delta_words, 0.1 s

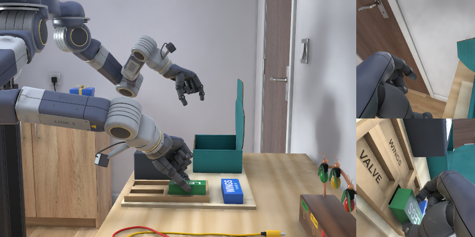R 18 302 936, 64 77 -3, 5 0 100, 18, tips 15 23 124, 15 69 125, 7 44 66, -10 41 59, -22 41 54. L 51 165 1433, 32 93 -18, -77 15 -62, 40, tips 15 -9 125, 15 -84 125, 6 -44 75, -10 -40 66, -22 -39 60. Base. Camera 347, 0 16 99, 100 0 0

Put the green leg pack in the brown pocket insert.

R up 7 away 3 tipnear 3 ccw 1 tipright 2 close 15t501512497i502487497m500500498r500501498l500501498 L right 0 close 1t500500499i500500500m500500500l500500500 B500500500
